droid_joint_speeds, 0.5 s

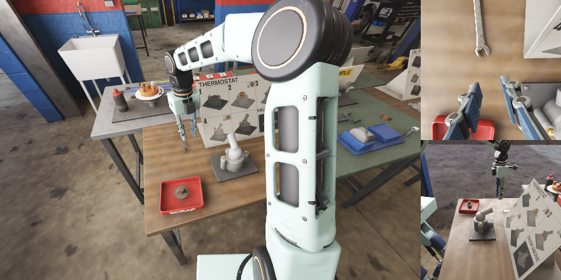R joints 1 30 35 90 -19 66 9, 503 212 996, 0 -1 -100, 49 -87 0, 30. Torso joints 320. Base. Camera 1 133 1459, 71 -1 -71, -2 -100 0

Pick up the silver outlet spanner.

[-0.11, 0.45, 0.34, -0.56, -0.40, 0.32, -1.81, 0.78, 0.000, 0.000, 0.000, 0.000]
